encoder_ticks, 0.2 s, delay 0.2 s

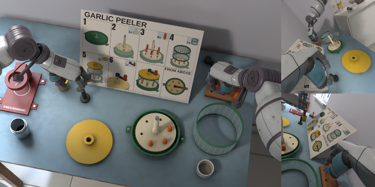R joints 61 66 -66 86 102 -43 -44, 684 -426 115, 2 3 -100, 67 74 4, 0, tips 22 47 152, 30 65 153, 5 67 154. L joints 60 43 -60 104 82 -64 -38, 594 66 155, 0 -1 -100, -7 100 -1, 32, tips 22 -32 153, 30 -84 154, 6 -85 154. Torso joints 544. Camera 33 -260 1387, 42 7 -91, 16 -99 0
2742,2796,1300,3025,3204,1562,1550,0,22,47,152,30,65,153,5,67,154,2727,2535,1360,3234,2984,1321,1616,32,22,-32,153,30,-84,154,6,-85,154,544

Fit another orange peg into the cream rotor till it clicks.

2695,2807,1315,3157,3243,1546,1439,0,22,58,149,29,59,151,7,61,151,2729,2536,1361,3237,2983,1319,1618,32,21,-31,153,30,-84,154,6,-85,154,543
